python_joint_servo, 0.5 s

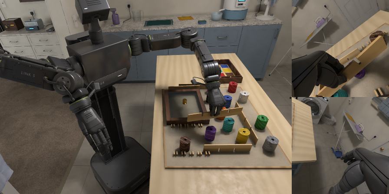R joints -23 128 28 118 91 -49 55, 503 -266 270, 0 0 -100, 100 0 0, 81, tips 13 -10 103, 18 89 104, 3 90 105, -11 90 102, -24 88 86. L joints 100 55 -109 93 88 -43 11, 595 237 130, 1 2 -100, -86 50 0, 1, tips 13 -33 104, 20 -46 105, 5 -46 105, -9 -36 47, -18 -35 43. Torso joints 731. Base. Camera 927 -396 723, -64 49 -59, 64 76 -7
right.servo_j([-0.395, 2.234, 0.494, 2.053, 1.587, -0.863, 0.962])
right.gripper.move(0.081)
right.move_thumb(0.013, -0.010, 0.103)
right.move_index(0.018, 0.089, 0.104)
right.move_middle(0.003, 0.090, 0.105)
right.move_ring(-0.011, 0.090, 0.102)
right.move_little(-0.024, 0.088, 0.086)
left.servo_j([1.750, 0.953, -1.901, 1.630, 1.531, -0.744, 0.186])
left.gripper.move(0.001)
left.move_thumb(0.013, -0.033, 0.104)
left.move_index(0.020, -0.046, 0.105)
left.move_middle(0.005, -0.046, 0.105)
left.move_ring(-0.009, -0.036, 0.047)
left.move_little(-0.018, -0.035, 0.043)
torso.move(0.731)
base.move(0.000, 0.000, 0.000)

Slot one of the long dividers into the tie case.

right.servo_j([-0.397, 2.234, 0.493, 2.053, 1.583, -0.861, 0.965])
left.servo_j([1.811, 1.346, -1.928, 1.808, 1.370, -0.826, 0.326])
left.gripper.move(0.000)
left.move_thumb(0.014, -0.043, 0.100)
left.move_index(0.019, -0.040, 0.103)
left.move_middle(0.005, -0.041, 0.103)
left.move_ring(-0.009, -0.035, 0.047)
